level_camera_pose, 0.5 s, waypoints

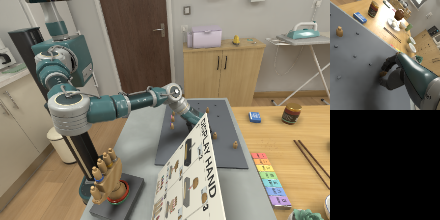R 98 488 535, 1 100 -1, 98 -1 -21, 26, tips 15 27 124, 24 68 125, 6 67 125, -10 40 66, -21 39 60. Base. Camera 513, -5 55 83, 100 9 0
R524622384501600499598499479026t500500500i500500500m500500500r500500500l500500500 B500500500

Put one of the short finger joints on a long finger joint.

R524622384500600499598500478016t500504500i500493500m500493500r500499499l501500499 B500499500
